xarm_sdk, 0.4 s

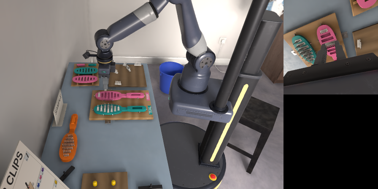R 483 189 78, -1 -1 -100, 18 -98 1, 25. Base. Camera 237 1003 717, 7 -77 -63, -99 -15 8
arm.set_servo_cartesian([482.9, 188.7, 78.2, 179.6, 0.5, 10.6])
arm.set_gripper_position(192)
base.move(0.0, 0.0, 0.0)

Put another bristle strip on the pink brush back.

arm.set_servo_cartesian([496.4, 203.2, 55.4, 179.9, 0.0, 13.6])
arm.set_gripper_position(0)
